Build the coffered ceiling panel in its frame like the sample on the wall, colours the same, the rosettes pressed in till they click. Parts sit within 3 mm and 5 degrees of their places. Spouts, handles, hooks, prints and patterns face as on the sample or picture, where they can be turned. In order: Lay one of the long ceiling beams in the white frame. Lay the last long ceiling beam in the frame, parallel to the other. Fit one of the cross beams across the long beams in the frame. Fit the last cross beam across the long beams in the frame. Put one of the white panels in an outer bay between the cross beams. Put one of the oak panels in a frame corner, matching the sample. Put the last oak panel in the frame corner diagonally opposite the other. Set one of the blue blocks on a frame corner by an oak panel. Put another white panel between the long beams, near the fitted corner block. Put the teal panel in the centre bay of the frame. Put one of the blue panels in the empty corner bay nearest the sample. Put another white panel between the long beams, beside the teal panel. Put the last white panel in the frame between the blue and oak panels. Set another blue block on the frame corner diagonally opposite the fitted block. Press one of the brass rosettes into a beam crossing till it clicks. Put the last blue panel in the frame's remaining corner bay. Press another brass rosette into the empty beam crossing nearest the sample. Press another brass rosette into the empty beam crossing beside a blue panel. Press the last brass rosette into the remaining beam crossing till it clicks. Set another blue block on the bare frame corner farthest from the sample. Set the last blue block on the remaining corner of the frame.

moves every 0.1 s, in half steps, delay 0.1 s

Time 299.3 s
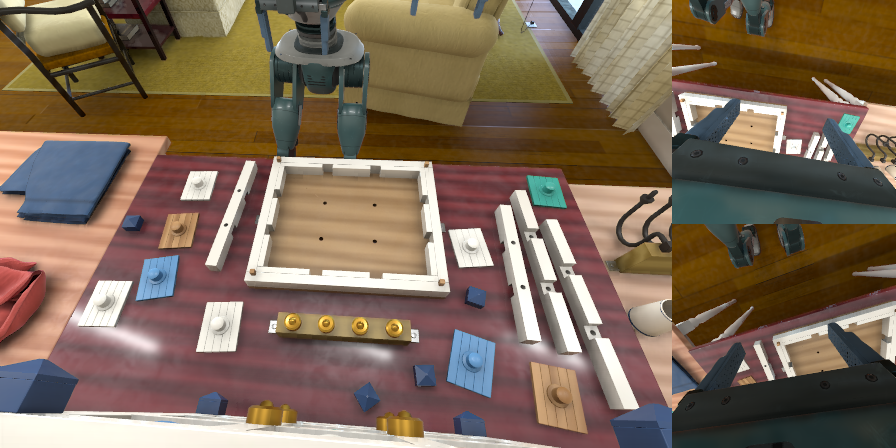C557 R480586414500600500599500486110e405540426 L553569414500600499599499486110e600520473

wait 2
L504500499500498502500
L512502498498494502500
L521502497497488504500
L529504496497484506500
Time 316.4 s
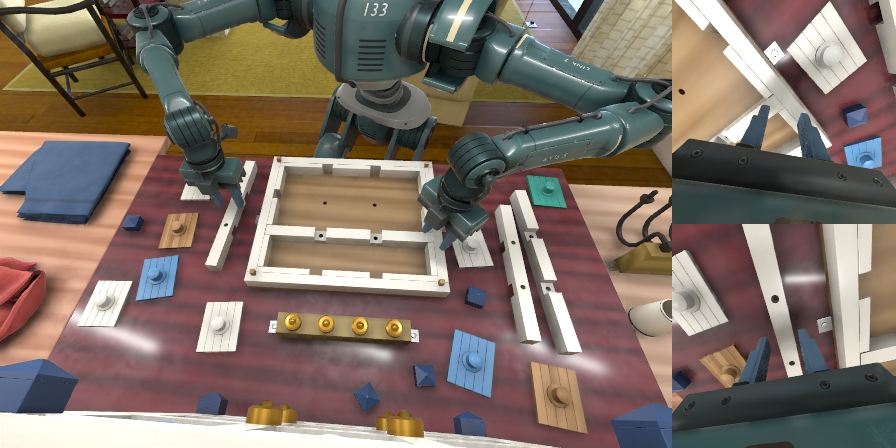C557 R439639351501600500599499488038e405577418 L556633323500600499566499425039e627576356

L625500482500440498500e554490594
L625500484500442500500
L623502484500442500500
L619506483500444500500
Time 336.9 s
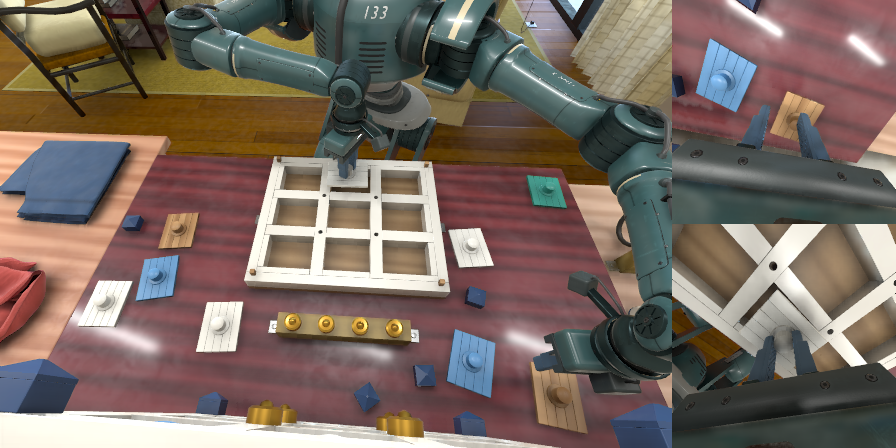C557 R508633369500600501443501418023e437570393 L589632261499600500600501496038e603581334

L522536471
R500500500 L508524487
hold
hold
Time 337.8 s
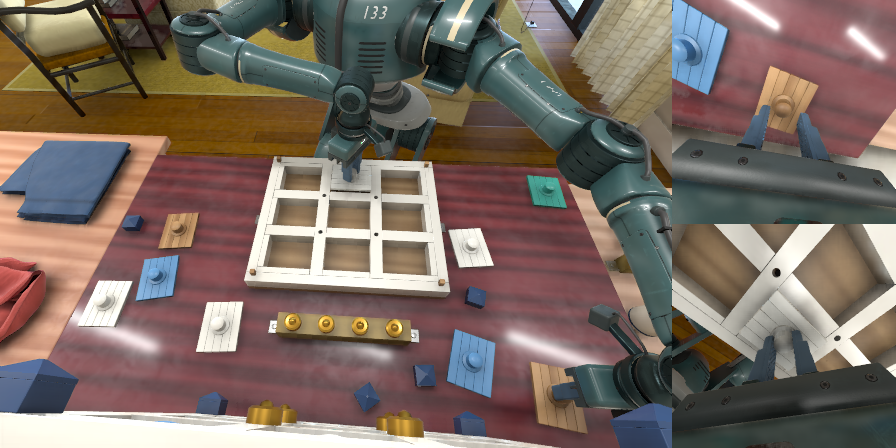C557 R509634369501600500442500419023e437571393 L593638256499600500600501496038e598583331

R498506502 L497510496500500498500
R498508502 L498510498
R500510500 L500510500
R500512500 L500510500
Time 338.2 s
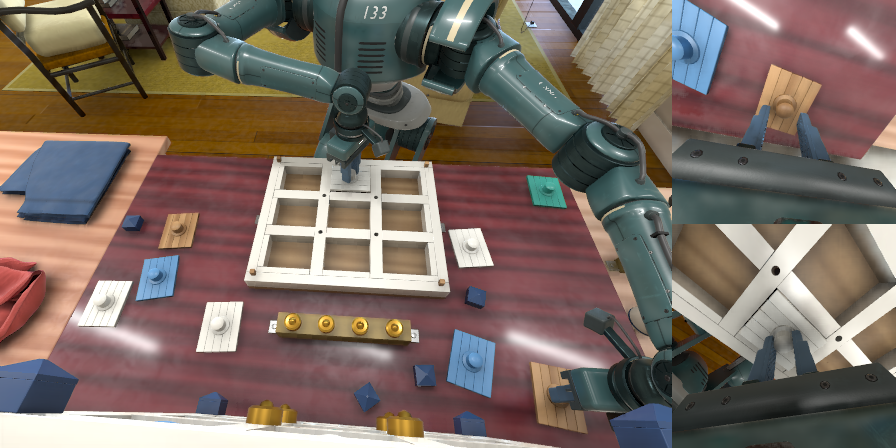C557 R508636369502600499442500419023e436572393 L593640255500600500600500496038e597583330

R500512500 L500512500
R500512500 L500512500
R500510500 L500510500
R500510500 L500508500
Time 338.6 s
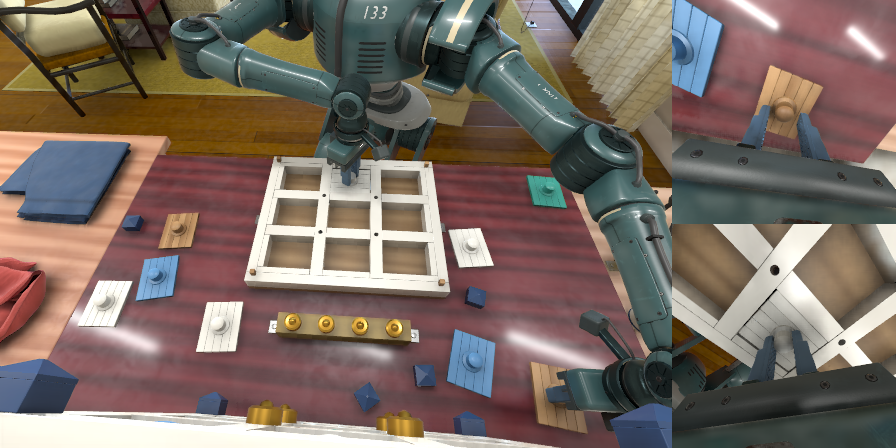C557 R508638369502600499442500419023e436573393 L593643255500600500600500496038e597584330

R500512500 L500510500
R500512500 L500510500
R500512500 L500510500
R500510500 L500510500
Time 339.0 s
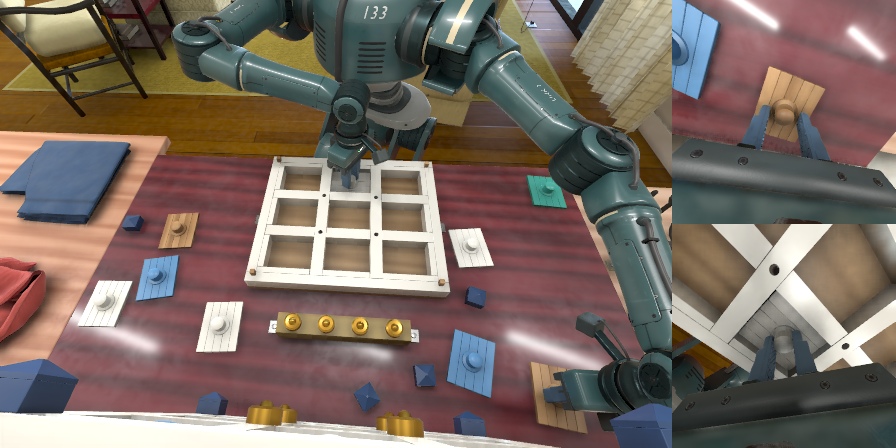C557 R508641369502600499442500419023e436574393 L593645255500600500600500496038e596585330

R500510500 L500508500
R500510500
R500508500
hold
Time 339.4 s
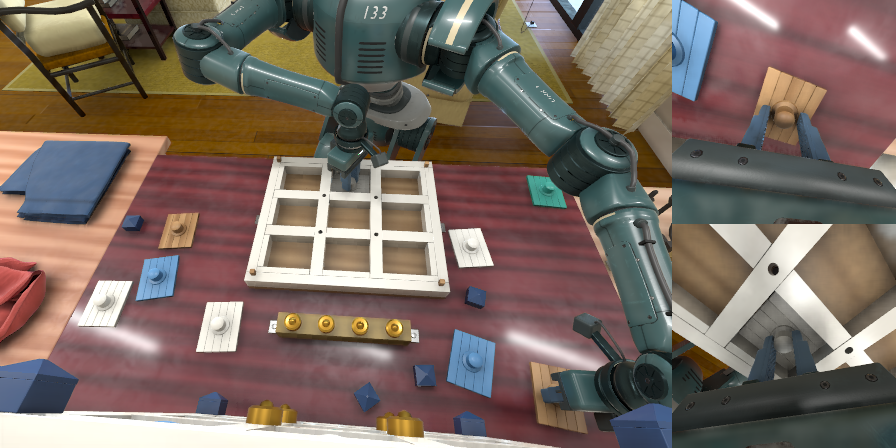C557 R508643369502600499442500419023e436575393 L593646255500600500600500496038e596586330

hold
R500500500500500500510 L500500500500500500463
hold
hold
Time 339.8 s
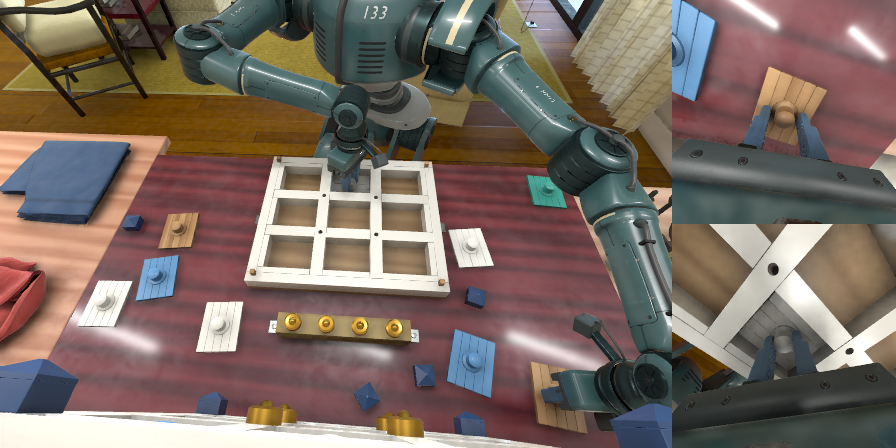C557 R508643369502600499442500419031e436575393 L593646255500600500600500496027e596586330

hold
hold
R500488500 L500488500
R500468500 L500468500
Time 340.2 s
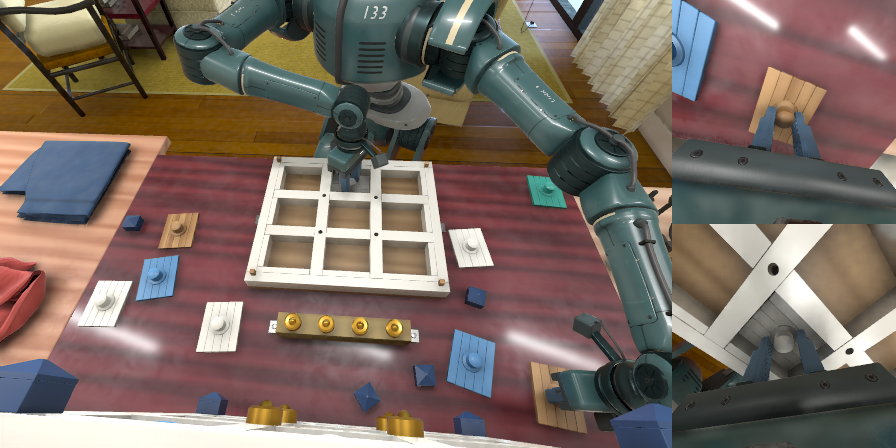C557 R508642369502600499442500419033e436575393 L593645255500600500600500495023e596585330

R486458496 L491444509500504500500
R465462491500500500505 L479430521502512500500
R434472481 L460432541502526500500
R403482471 L442450561500540500500
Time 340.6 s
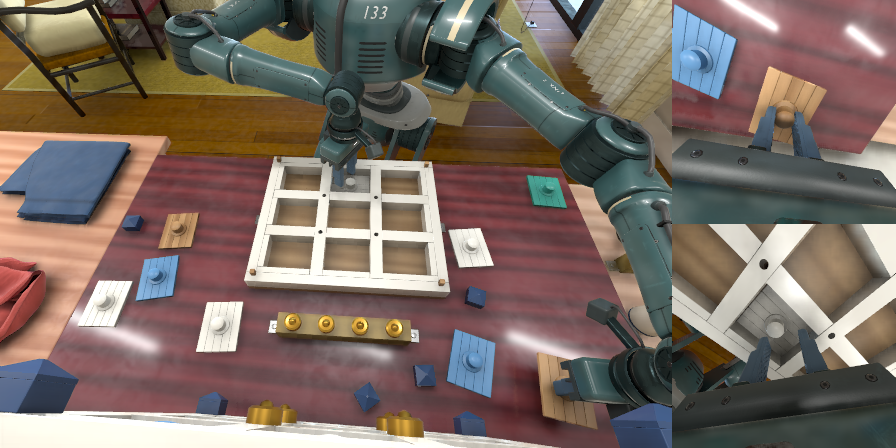C557 R501634367502600499442500419038e430571396 L588632260500600500599500486023e603581333

R383490467 L430472575500550500500e554488535
R378496464500498500500 L423486583502556502500e541490528
R378500464 L421496582504558503500e529494522
R378500464 L421502582502560500500
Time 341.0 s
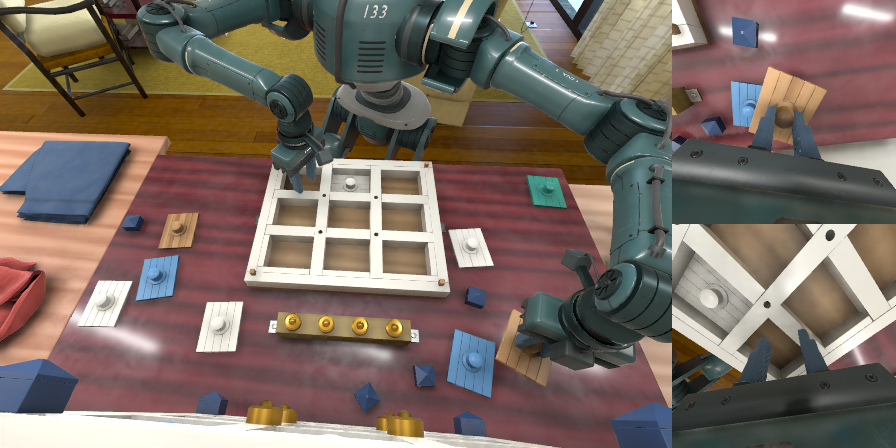C557 R476633359502600499443500418038e415571407 L573627276500600499586499449023e612579340

R376500463 L421500582502560500500
R376500463502500502500 L421500582502560500500
R378500464 L421502580502558500500
R378500464 L421502580502558502500
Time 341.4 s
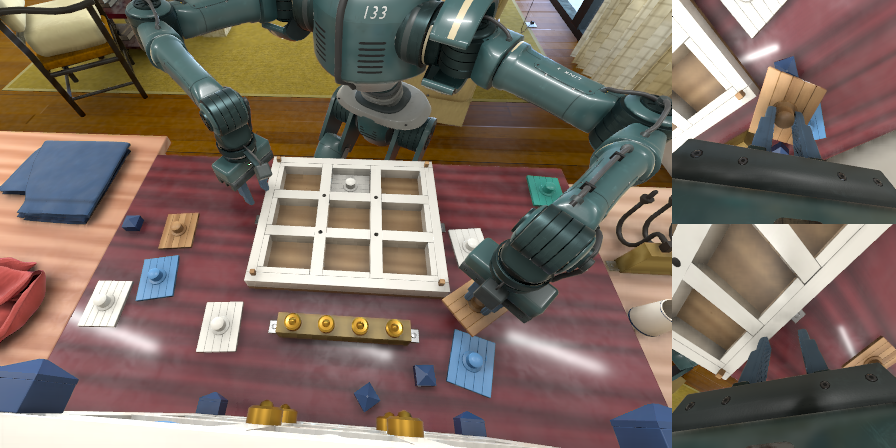C557 R449633351501600500442501418038e408572415 L556627293501600499557499418023e614580341

R378500464 L421502580502558502500
R378500464 L421502580502558500500
R380506464 L430506573502550500500
R383512467 L439510563502536500500
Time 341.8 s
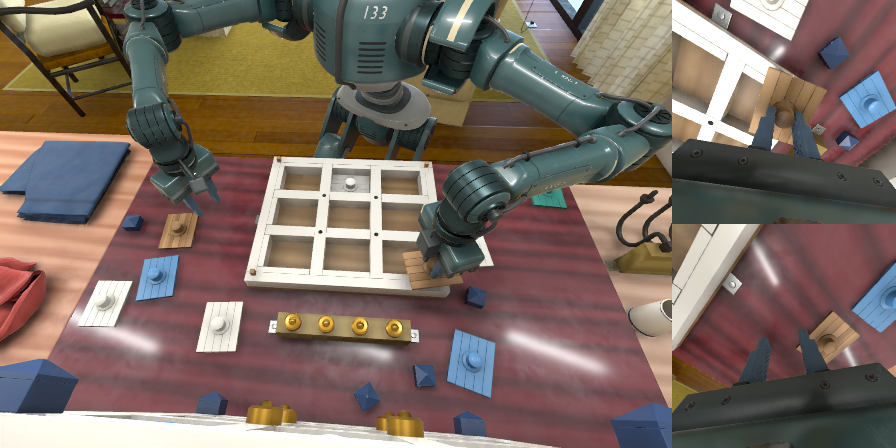C557 R423634343501600500442501418038e406574417 L540628310500600499519499402023e609581338

R407520472 L458518543502522500500
R438528480 L479528521e491498493
R469526490 L495524507500502502500e498496500
L500510500e504498503
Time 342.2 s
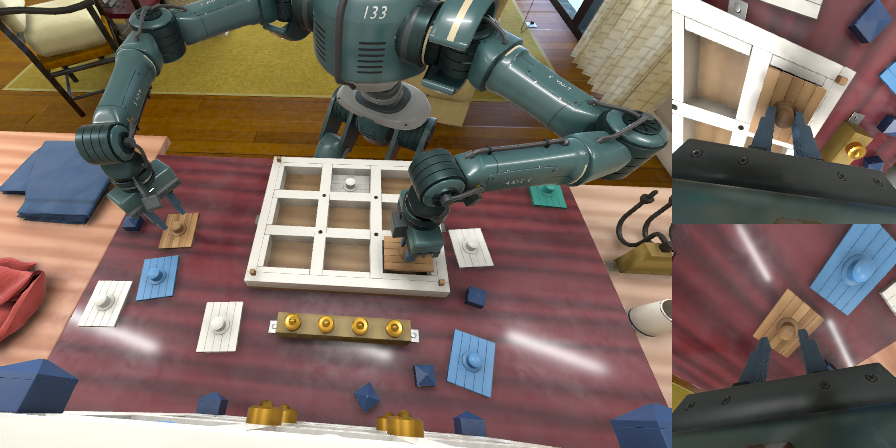C557 R408639339501600500442501418038e408577415 L534633316500600500509500400023e606581336

R500502498 Le504506503
hold
hold
L500500500
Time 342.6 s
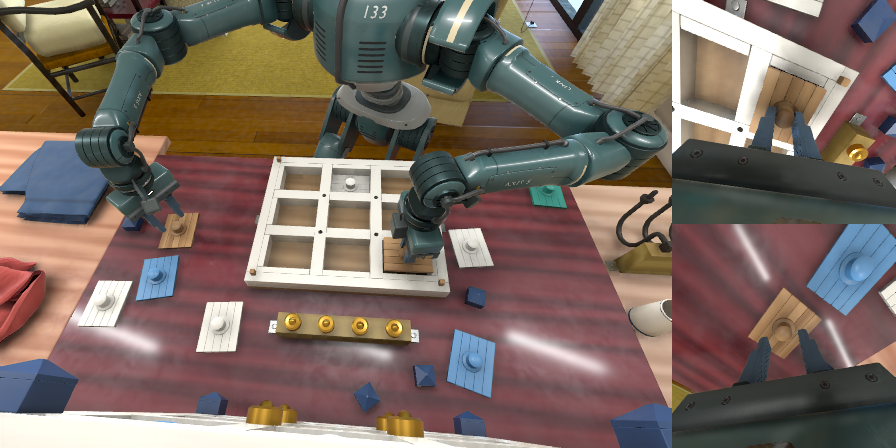C557 R408639339501600500443500418038e408577414 L534633316500600499509499400023e607582336

R500502500 L500502500
R500504500 L498508500500500498500
R502506500 L496510499
R502508500 L496510499500500498500
R500510500 L498510500
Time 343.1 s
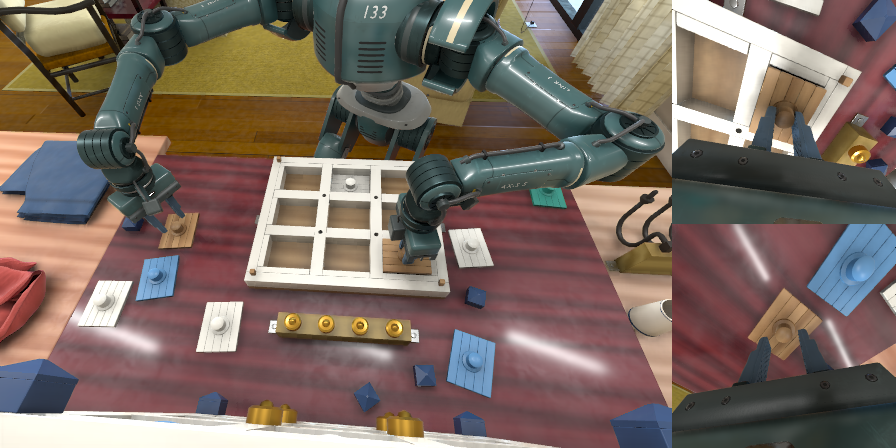C557 R408640339501600499443500418038e408578414 L534635315501600500509499400023e605583335

R500510500 L500512500
R500510500 L500512500
R500510500 L500514500
R500512498 L500516500
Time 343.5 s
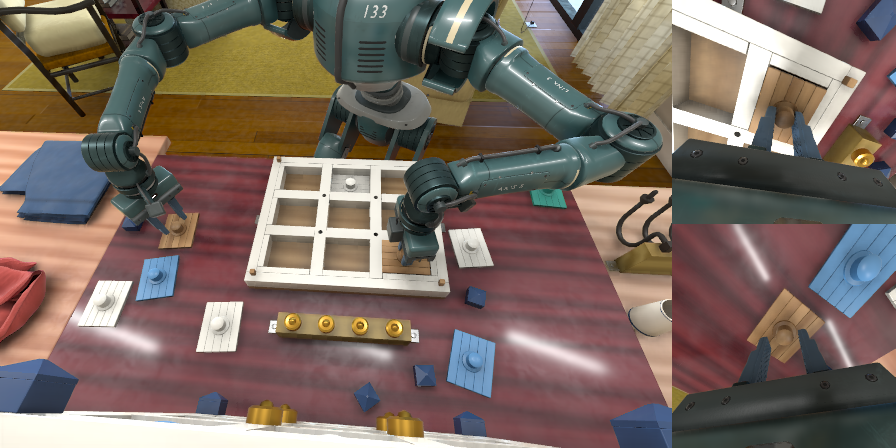C557 R408642339501600500443500418038e408579414 L534637316501600500509500400023e605583335

R500510500 L500510500
R500510500 L500510498
R500510500 L500512498
R500510500 L500512500
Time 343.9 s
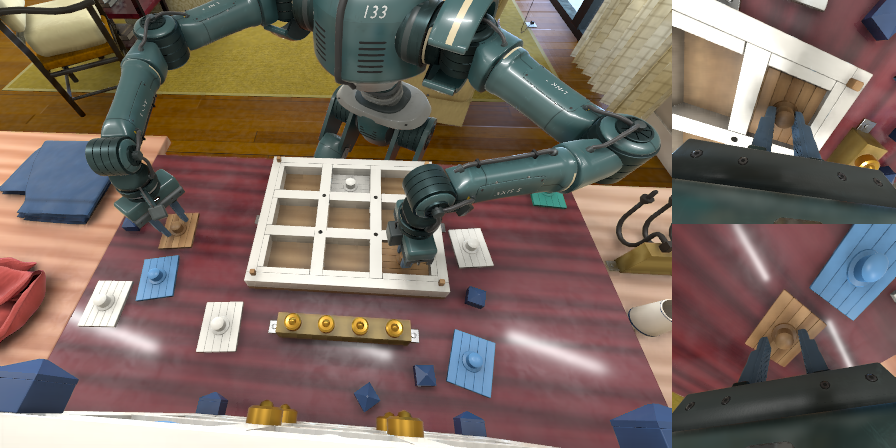C557 R408644339501600499442500418038e408580414 L534640316501600500509500400023e605584335

R500510500 L500510500
R500510500 L500510500
R500508500 L500510500
L500512500
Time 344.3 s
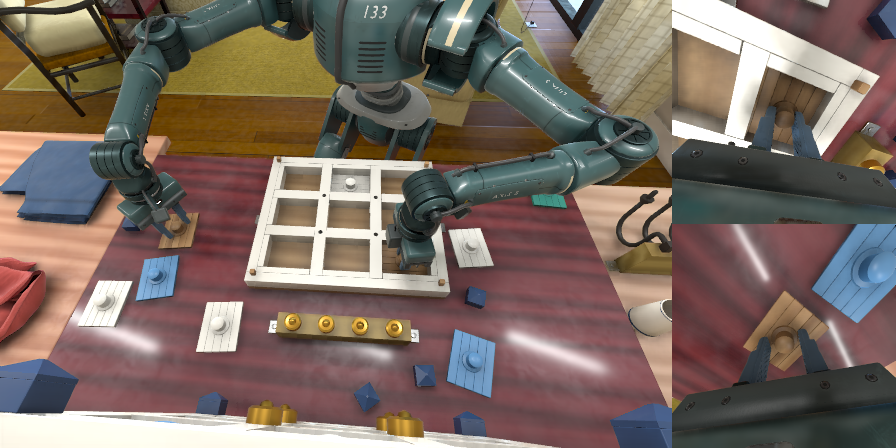C557 R408646339501600500442500418038e408581414 L534642316501600500509499400023e605585335

hold
L500504500
hold
hold
L500500500
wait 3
R500500500500498500462 L500500500500500500510
hold
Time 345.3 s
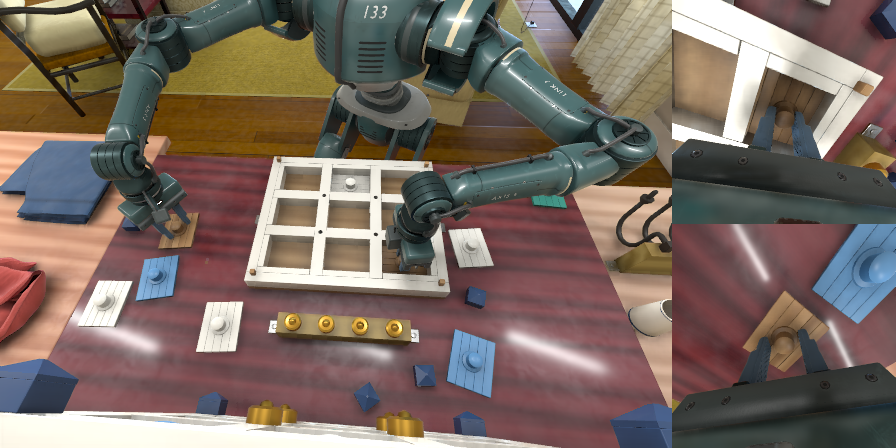C557 R408647339501600499443500418038e408581414 L534643316501600499509499400024e605585335

hold
hold
hold
hold
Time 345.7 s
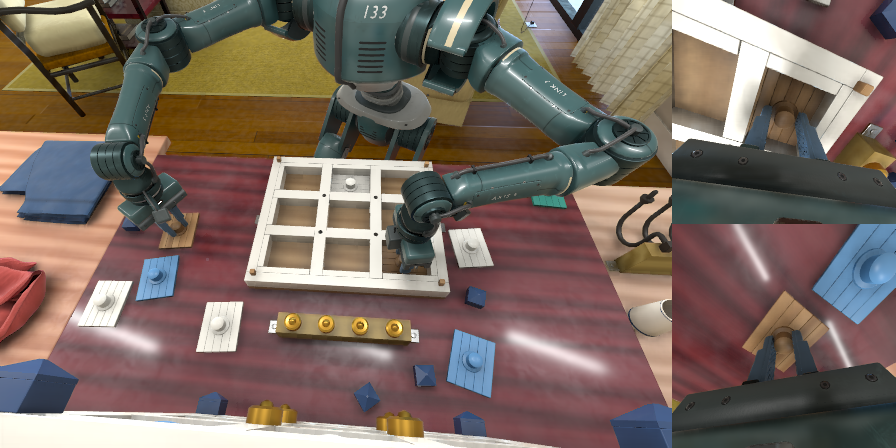C557 R408647339501600499443500418022e408581414 L534643316501600499509499400033e605585335

R500498500 L500498500
R500480500 L500482500
R504460503500498500500 L498462498500500500514
R523442511500488500500 L499452496500504500500
R548436520500476500500 L497454492500510498500
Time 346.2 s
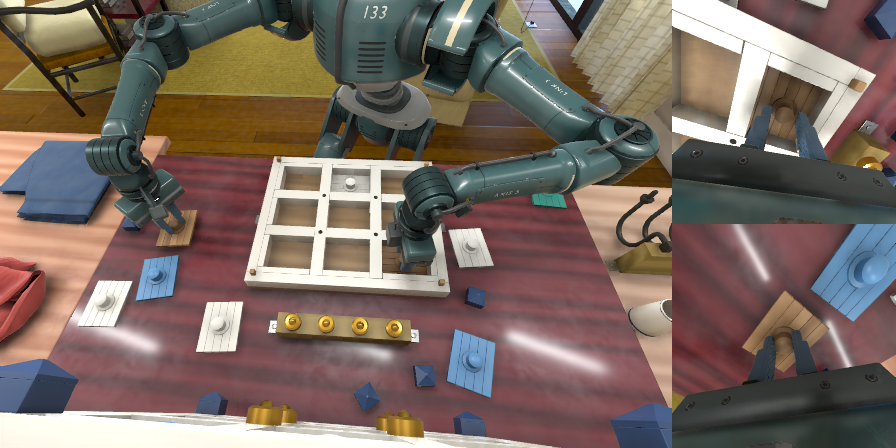C557 R409641339501600499444500417022e407577416 L534637315501600499509499400038e605583335

R570446531500460500500 L494462481501522494500
R586468539502446500500 L490470468499536490500
R593486543502440500500 L487478462500546488500
R595494541500440500500 L485486458498550488500
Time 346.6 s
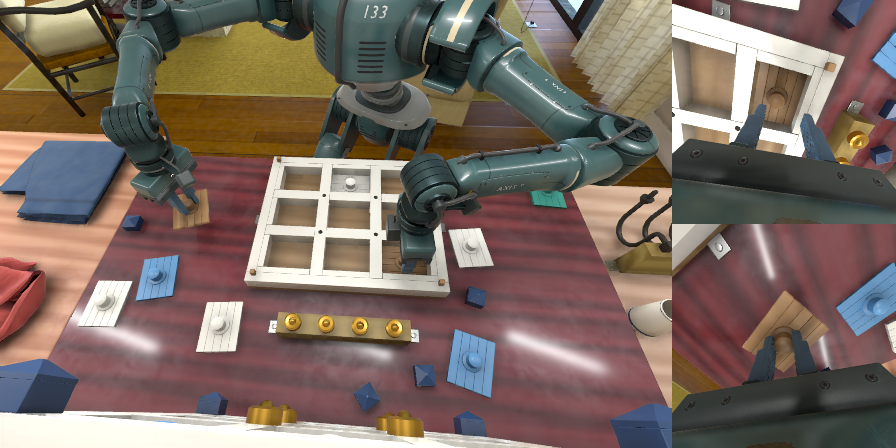C557 R425631346500600499474499403022e404573420 L532630311506600499489500401047e599582331

R597498543500440498500 L486490456496552487500
R597500543502438498500 L486492456494552487500
R597502543502438500500 L486494456494554487500
R595502543502438500500 L484496454493554489500e471492488
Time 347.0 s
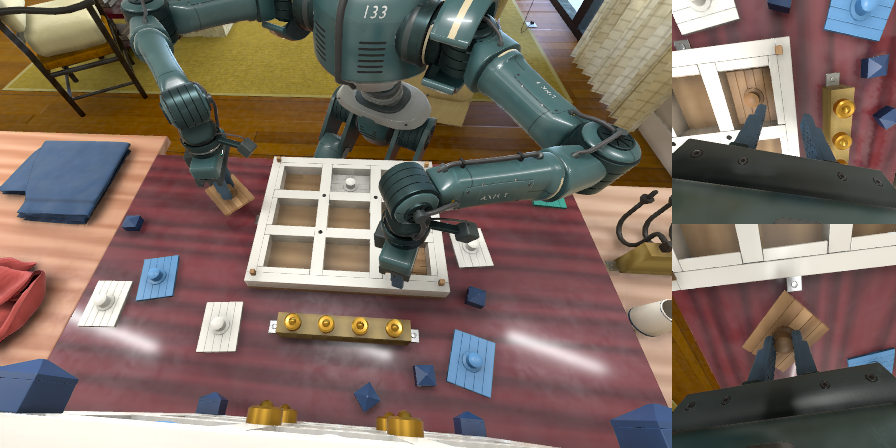C557 R445631356500600500519500402022e404572419 L529627302514599492452500412047e591582328

R595502543500440498500 L484498452491554491500e477490491
R595502543500440498500 L482498453489552491500e483492494
R595504541500446500500 L482498453489546492500e483494494
R590506538502454500500 L482500453493538495500
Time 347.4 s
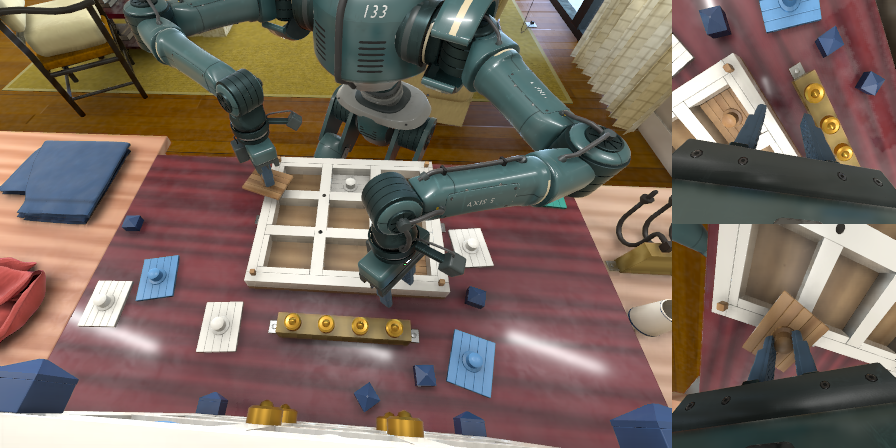C557 R466631365500600499560499420022e409572413 L525627291516597480423500437047e586580326

R567512531502468500500 L480502451494524497500
R542516520500482498500 L477500447496512499500
R519514509 L469502429
L460506406
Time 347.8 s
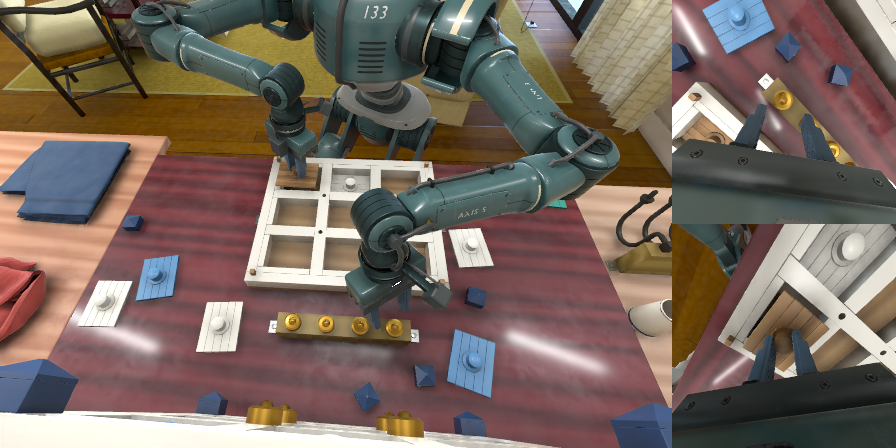C557 R478634371501600500575500434022e413574409 L521627280515596475414500449047e579580324

R500500500 L457520398
L458534402
L469544429498500500500
L483548461
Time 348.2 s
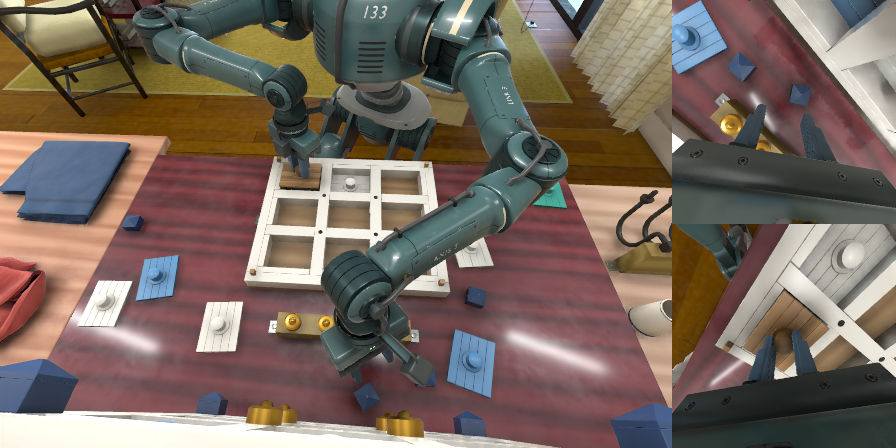C557 R479634371501600500575499433022e413574409 L512632260515596476414500449047e559582323

L494534485
L499516496
hold
L500502500
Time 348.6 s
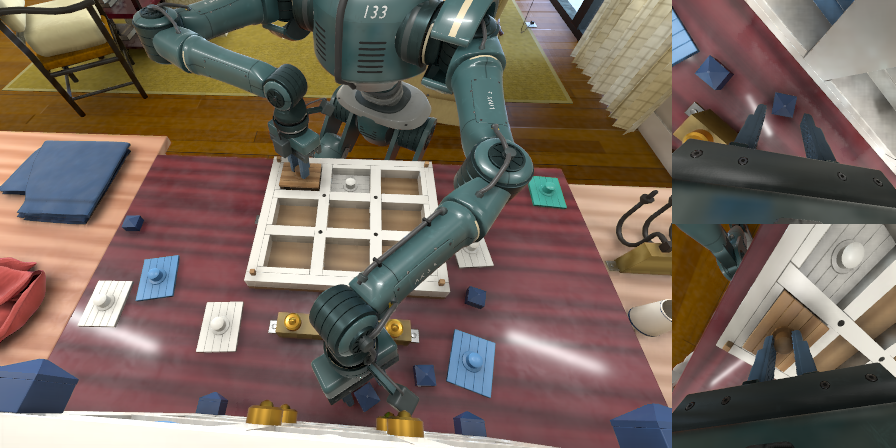C557 R479634371501600500575499433022e413574409 L511638257515595474414500449047e557584323

hold
R500502500
R502506498
R502510498
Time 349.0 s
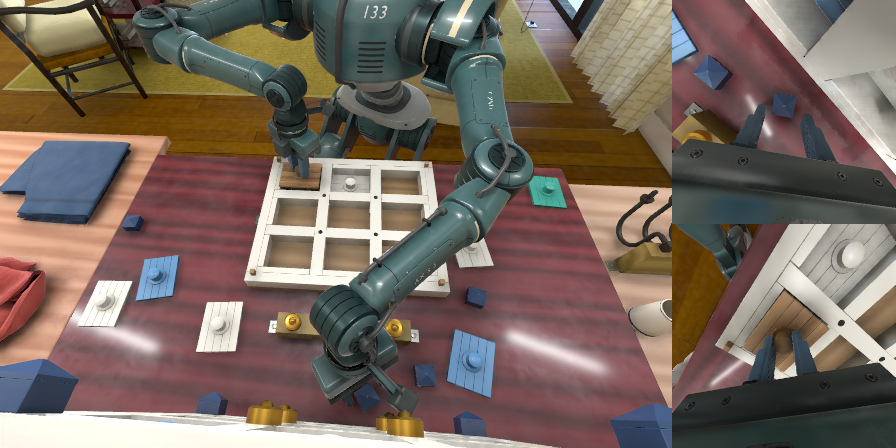C557 R479634371501600500575499433022e413574409 L511638257515595474414500449047e557584323

R500510498
R500512500500498500500
R500512500e502498498
R500510500
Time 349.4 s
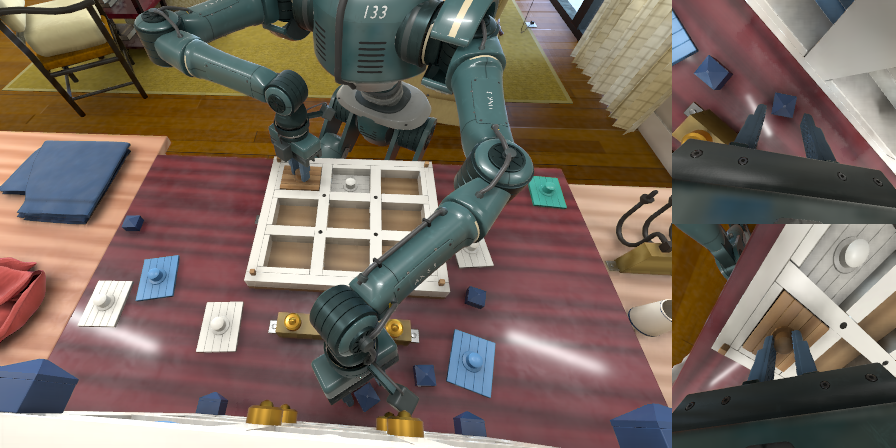C557 R479637371501600500575500434022e413575409 L511638257515595474414500449047e557584323

R500510500
R500512502
R500512500
R500510500
